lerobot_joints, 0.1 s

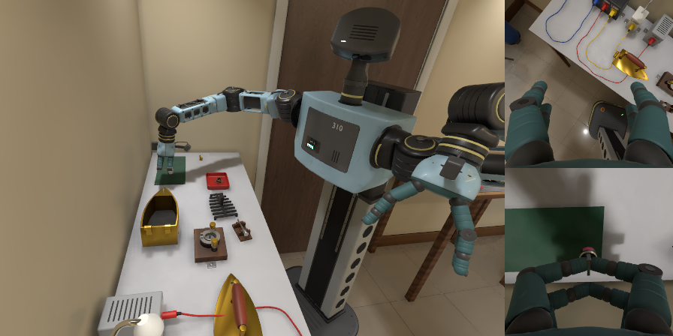R joints 63 75 -71 90 81 -78 -55, 478 -453 49, 8 -2 -100, 35 94 1, 0, tips 19 -7 107, 19 7 107, -19 4 106, -19 -4 106. L joints 70 120 -32 139 -68 87 -46, 316 375 318, 42 9 -90, 27 -96 3, 112, tips 19 66 131, 19 -66 131, -19 -66 131, -19 66 131. Torso joints 660. Base. Camera 720 496 583, -51 -73 -46, -84 53 10
{"right_j1.pos": 62.7, "right_j2.pos": 75.1, "right_j3.pos": -71.1, "right_j4.pos": 90.1, "right_j5.pos": 80.5, "right_j6.pos": -78.0, "right_j7.pos": -54.6, "right_grip.pos": 0, "right_thumb_x.pos": 18.5, "right_thumb_y.pos": -6.7, "right_thumb_z.pos": 106.5, "right_index_x.pos": 18.6, "right_index_y.pos": 6.9, "right_index_z.pos": 107.4, "right_middle_x.pos": -18.6, "right_middle_y.pos": 4.2, "right_middle_z.pos": 105.9, "right_ring_x.pos": -18.6, "right_ring_y.pos": -4.4, "right_ring_z.pos": 105.8, "left_j1.pos": 69.8, "left_j2.pos": 120.3, "left_j3.pos": -32.3, "left_j4.pos": 139.4, "left_j5.pos": -68.4, "left_j6.pos": 86.5, "left_j7.pos": -46.1, "left_grip.pos": 100, "left_thumb_x.pos": 18.6, "left_thumb_y.pos": 66.1, "left_thumb_z.pos": 131.0, "left_index_x.pos": 18.6, "left_index_y.pos": -66.1, "left_index_z.pos": 131.0, "left_middle_x.pos": -18.6, "left_middle_y.pos": -66.1, "left_middle_z.pos": 131.0, "left_ring_x.pos": -18.6, "left_ring_y.pos": 66.1, "left_ring_z.pos": 131.0, "t1.pos": 660.4, "forward.pos": 0.0, "left.pos": 0.0, "turn_left.pos": 0.0}

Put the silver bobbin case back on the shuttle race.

{"right_j1.pos": 66.9, "right_j2.pos": 73.8, "right_j3.pos": -70.2, "right_j4.pos": 97.3, "right_j5.pos": 80.3, "right_j6.pos": -84.4, "right_j7.pos": -46.6, "right_grip.pos": 0, "right_thumb_x.pos": 18.5, "right_thumb_y.pos": 9.6, "right_thumb_z.pos": 89.8, "right_index_x.pos": 18.6, "right_index_y.pos": -16.6, "right_index_z.pos": 77.4, "right_middle_x.pos": -18.6, "right_middle_y.pos": -17.5, "right_middle_z.pos": 79.4, "right_ring_x.pos": -18.6, "right_ring_y.pos": 17.3, "right_ring_z.pos": 79.3, "left_j1.pos": 69.8, "left_j2.pos": 120.3, "left_j3.pos": -32.4, "left_j4.pos": 139.3, "left_j5.pos": -68.4, "left_j6.pos": 86.5, "left_j7.pos": -46.1, "left_grip.pos": 100, "left_thumb_x.pos": 18.6, "left_thumb_y.pos": 66.1, "left_thumb_z.pos": 131.0, "left_index_x.pos": 18.6, "left_index_y.pos": -66.2, "left_index_z.pos": 131.0, "left_middle_x.pos": -18.6, "left_middle_y.pos": -66.2, "left_middle_z.pos": 131.0, "left_ring_x.pos": -18.6, "left_ring_y.pos": 66.2, "left_ring_z.pos": 131.0, "t1.pos": 660.3, "forward.pos": 0.1, "left.pos": 0.1, "turn_left.pos": 0.0}
